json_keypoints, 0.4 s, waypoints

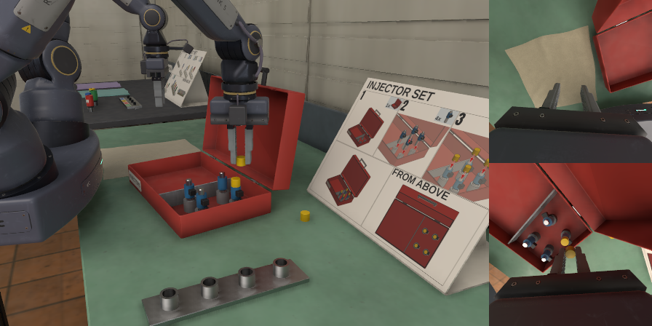R 480 -86 129, 0 0 -100, 96 -27 0, 18. L 311 310 182, -1 0 -100, -9 -100 0, 40. Base. Camera 364 -840 382, 15 93 -33, 99 -17 -1
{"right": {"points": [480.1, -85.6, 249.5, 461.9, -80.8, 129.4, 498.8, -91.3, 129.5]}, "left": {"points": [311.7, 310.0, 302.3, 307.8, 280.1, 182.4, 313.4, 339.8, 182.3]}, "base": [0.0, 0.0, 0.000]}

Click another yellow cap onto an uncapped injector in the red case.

{"right": {"points": [448.7, -21.6, 229.6, 434.4, -17.7, 109.7, 462.9, -25.8, 109.6]}, "left": {"points": [311.5, 310.5, 302.2, 307.7, 280.6, 182.2, 313.3, 340.3, 182.1]}, "base": [-0.1, -0.1, 0.000]}
